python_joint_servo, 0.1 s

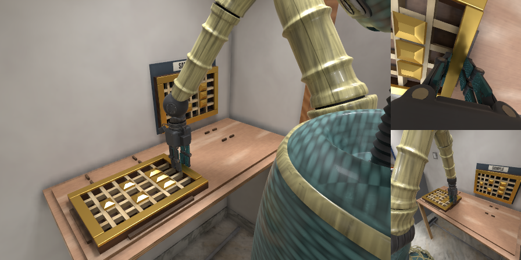R joints 154 10 5 125 -22 -32 31, 596 -235 61, -1 -1 -100, -22 -98 1, 29. Torso joints 511. Camera 96 336 533, 55 -73 -41, -81 -59 -3
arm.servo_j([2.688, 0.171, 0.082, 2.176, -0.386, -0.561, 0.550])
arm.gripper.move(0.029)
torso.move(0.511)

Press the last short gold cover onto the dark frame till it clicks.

arm.servo_j([2.685, 0.169, 0.079, 2.178, -0.386, -0.556, 0.552])
arm.gripper.move(0.000)
